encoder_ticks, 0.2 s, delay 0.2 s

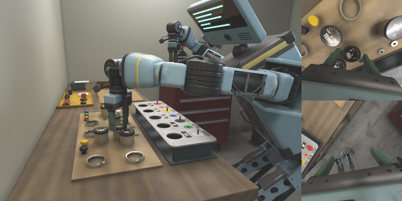R joints 156 58 -86 102 -65 116 -117, 448 -324 1077, 0 0 -100, -22 -98 0, 110. L joints 134 35 -97 68 98 -91 12, 643 277 883, 0 -1 -100, -35 -93 1, 70. Torso joints 298. Base. Camera 449 994 1152, 10 -97 -24, -99 -10 0
3819,2703,1069,3208,1305,3363,721,110,3570,2447,943,2824,3166,1011,2183,70,298,0,0,2048

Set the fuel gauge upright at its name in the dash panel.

3819,2703,1069,3208,1305,3363,721,110,3569,2449,943,2825,3165,1011,2183,42,298,0,0,2048
